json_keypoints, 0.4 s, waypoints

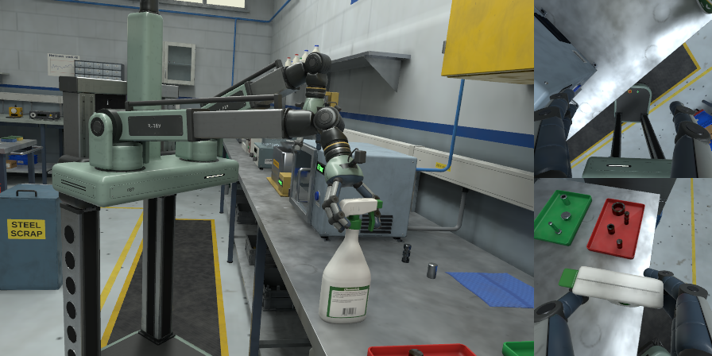R 827 -143 222, 52 -32 -79, -49 -87 3, 67, tips 0 -48 146, 12 36 146, -12 36 147. L 535 152 325, 0 0 -100, 0 -100 0, 126, tips 0 75 145, 12 -74 147, -12 -74 147. Camera 1132 -914 457, -56 80 -19, 81 58 7
{"right": {"points": [763.7, -104.5, 316.1, 847.9, -105.6, 220.2, 805.1, -181.2, 222.9], "thumb": [0.0, -48.3, 145.6], "index": [11.5, 36.0, 146.5], "middle": [-11.5, 35.7, 146.7]}, "left": {"points": [534.7, 152.1, 445.1, 534.8, 79.1, 325.1, 534.7, 225.2, 325.2], "thumb": [0.0, 75.2, 145.4], "index": [11.5, -74.1, 146.5], "middle": [-11.5, -74.1, 146.5]}}

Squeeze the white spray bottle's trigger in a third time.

{"right": {"points": [764.0, -103.6, 315.1, 832.0, -132.1, 219.1, 816.8, -158.9, 221.3], "thumb": [0.0, -12.4, 138.4], "index": [11.5, 13.4, 141.0], "middle": [-11.5, 14.5, 141.8]}, "left": {"points": [534.9, 152.4, 445.0, 535.0, 79.4, 325.0, 534.9, 225.5, 325.1]}}
